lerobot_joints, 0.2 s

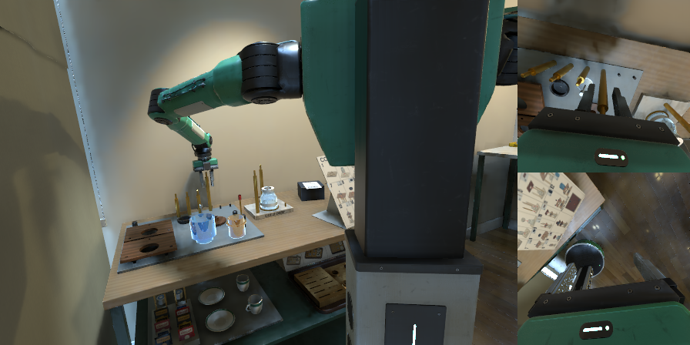R joints 123 69 -107 116 -74 98 -134, 480 -367 472, 0 0 -100, 0 -100 0, 110. L joints 78 64 -104 64 96 -66 31, 600 622 141, -1 0 -100, 52 -86 0, 34. Torso joints 745. Base. Camera -578 164 461, 96 17 -22, 16 -98 -7
{"right_j1.pos": 122.6, "right_j2.pos": 69.4, "right_j3.pos": -106.6, "right_j4.pos": 115.8, "right_j5.pos": -73.8, "right_j6.pos": 97.7, "right_j7.pos": -134.1, "right_grip.pos": 100, "left_j1.pos": 78.1, "left_j2.pos": 63.8, "left_j3.pos": -103.5, "left_j4.pos": 64.2, "left_j5.pos": 96.2, "left_j6.pos": -66.1, "left_j7.pos": 30.9, "left_grip.pos": 31, "t1.pos": 745.1, "forward.pos": 0.0, "left.pos": 0.0, "turn_left.pos": 0.0}

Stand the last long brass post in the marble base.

{"right_j1.pos": 122.6, "right_j2.pos": 69.4, "right_j3.pos": -106.6, "right_j4.pos": 115.9, "right_j5.pos": -73.8, "right_j6.pos": 97.7, "right_j7.pos": -134.1, "right_grip.pos": 100, "left_j1.pos": 77.5, "left_j2.pos": 63.6, "left_j3.pos": -103.4, "left_j4.pos": 63.9, "left_j5.pos": 96.2, "left_j6.pos": -65.5, "left_j7.pos": 30.7, "left_grip.pos": 31, "t1.pos": 745.1, "forward.pos": 0.0, "left.pos": 0.0, "turn_left.pos": 0.0}
